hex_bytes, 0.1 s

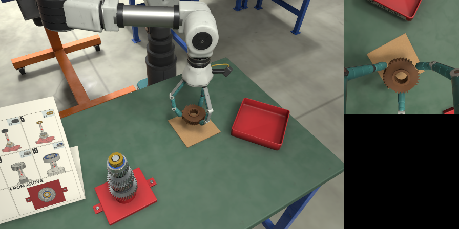R 66 680 612, 0 100 0, -48 0 -88, 70, tips 0 -41 199, 34 20 199, -38 21 199. Base. Camera 765, 0 75 67, 100 1 0

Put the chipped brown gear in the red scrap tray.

8EF766806800800800AEF800800800800800800800800800800800800
